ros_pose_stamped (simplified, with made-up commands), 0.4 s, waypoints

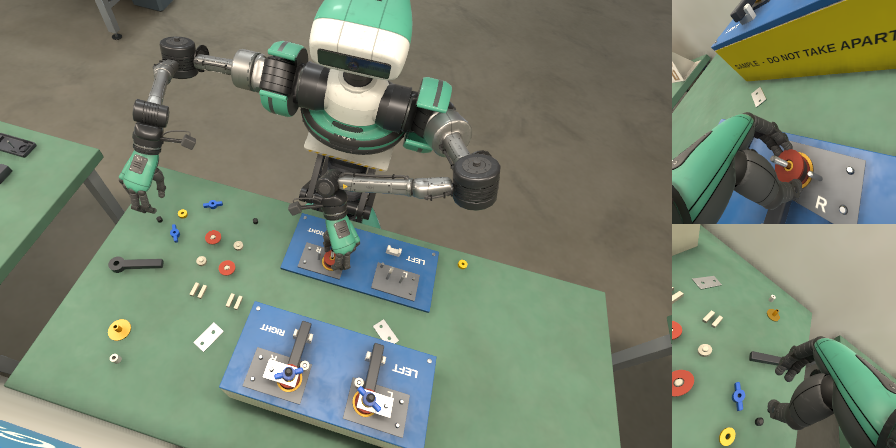R 479 -400 153, 1 -1 -100, 100 -9 1, 32, tips 15 23 125, 24 71 126, 6 70 125, -10 40 66, -21 39 60. L 441 64 53, 3 -7 -100, -71 -70 3, 37, tips 16 -18 124, 24 -70 126, 6 -70 125, -10 -42 56, -22 -41 51. Base. Camera 912 128 990, -52 -8 -85, -27 96 8
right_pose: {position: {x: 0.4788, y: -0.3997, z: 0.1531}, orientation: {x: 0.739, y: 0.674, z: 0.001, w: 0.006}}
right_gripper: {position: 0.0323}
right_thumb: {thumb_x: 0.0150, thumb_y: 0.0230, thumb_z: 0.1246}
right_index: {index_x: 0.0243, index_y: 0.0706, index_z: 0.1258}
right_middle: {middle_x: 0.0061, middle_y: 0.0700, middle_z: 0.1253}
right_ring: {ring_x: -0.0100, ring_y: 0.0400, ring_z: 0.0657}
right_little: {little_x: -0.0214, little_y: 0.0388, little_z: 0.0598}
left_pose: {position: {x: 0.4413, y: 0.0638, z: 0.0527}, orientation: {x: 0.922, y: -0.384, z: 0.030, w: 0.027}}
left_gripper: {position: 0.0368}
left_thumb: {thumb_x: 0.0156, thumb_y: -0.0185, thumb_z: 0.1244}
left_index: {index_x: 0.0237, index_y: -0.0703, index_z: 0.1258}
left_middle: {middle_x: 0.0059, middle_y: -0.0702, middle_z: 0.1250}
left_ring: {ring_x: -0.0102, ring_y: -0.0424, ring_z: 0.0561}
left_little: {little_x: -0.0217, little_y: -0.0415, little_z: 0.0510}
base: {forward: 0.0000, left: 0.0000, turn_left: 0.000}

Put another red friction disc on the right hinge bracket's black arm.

right_pose: {position: {x: 0.4793, y: -0.3998, z: 0.1527}, orientation: {x: 0.742, y: 0.671, z: 0.001, w: 0.006}}
right_gripper: {position: 0.0324}
right_thumb: {thumb_x: 0.0151, thumb_y: 0.0231, thumb_z: 0.1247}
right_ring: {ring_x: -0.0100, ring_y: 0.0401, ring_z: 0.0650}
right_little: {little_x: -0.0212, little_y: 0.0387, little_z: 0.0599}
left_pose: {position: {x: 0.4413, y: 0.0638, z: 0.0507}, orientation: {x: 0.923, y: -0.385, z: 0.017, w: 0.002}}
left_gripper: {position: 0.0228}
left_thumb: {thumb_x: 0.0165, thumb_y: -0.0313, thumb_z: 0.1223}
left_index: {index_x: 0.0227, index_y: -0.0634, index_z: 0.1245}
left_middle: {middle_x: 0.0059, middle_y: -0.0643, middle_z: 0.1232}
left_little: {little_x: -0.0210, little_y: -0.0407, little_z: 0.0518}
base: {forward: 0.0003, left: 0.0003, turn_left: -0.001}
